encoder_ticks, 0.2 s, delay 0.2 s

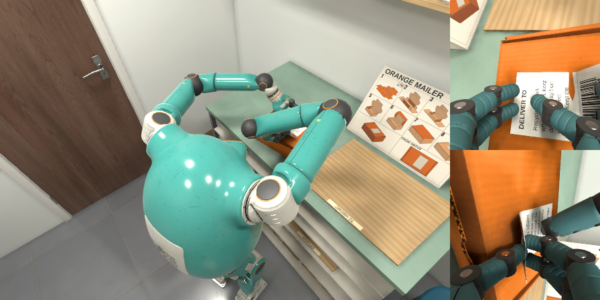R joints 107 26 -98 120 -131 98 -52, 440 -11 105, 75 -17 -64, 64 -4 77, 0, tips 0 -6 144, 12 6 146, -12 4 146. L joints 78 45 -63 94 -92 55 -129, 522 -16 102, 18 -59 -79, -96 7 -28, 12, tips 0 15 145, 12 -14 147, -12 -14 146. Torso joints 482. Base. Camera -281 -439 979, 43 50 -75, 65 -75 -12
3265,2343,932,3410,558,3163,1455,0,0,-6,144,12,6,146,-12,4,146,2933,2558,1334,3113,1002,2678,582,12,0,15,145,12,-14,147,-12,-14,146,482,0,0,2048

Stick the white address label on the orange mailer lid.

3264,2346,932,3409,558,3158,1453,0,0,19,129,12,-17,133,-12,-20,132,2925,2552,1329,3107,993,2669,578,12,0,15,145,12,-14,147,-12,-14,147,481,0,0,2048
